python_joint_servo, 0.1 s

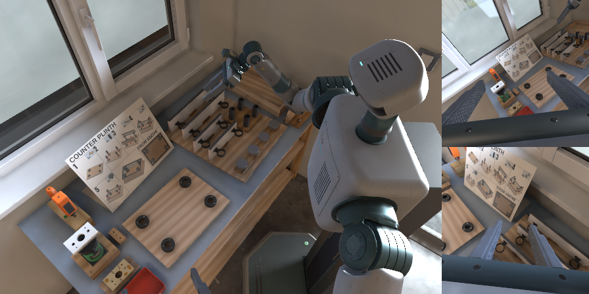R joints -4 42 39 136 -120 98 9, 476 -495 332, 69 8 -72, 6 -100 -5, 56. L joints 27 58 16 121 -69 81 -31, 506 321 546, 44 -80 -41, -90 -38 -21, 128. Torso joints 835. Base. Camera 383 482 1205, 2 -62 -78, -100 -4 0
right.servo_j([-0.070, 0.726, 0.677, 2.368, -2.100, 1.703, 0.148])
right.gripper.move(0.056)
left.servo_j([0.464, 1.013, 0.284, 2.120, -1.206, 1.416, -0.543])
left.gripper.move(0.128)
torso.move(0.835)
base.move(0.000, 0.000, 0.000)

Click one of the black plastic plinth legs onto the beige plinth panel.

right.servo_j([-0.176, 0.702, 0.632, 2.345, -2.405, 1.733, 0.384])
left.servo_j([0.465, 1.013, 0.283, 2.120, -1.206, 1.416, -0.542])
base.move(0.000, 0.000, 0.001)
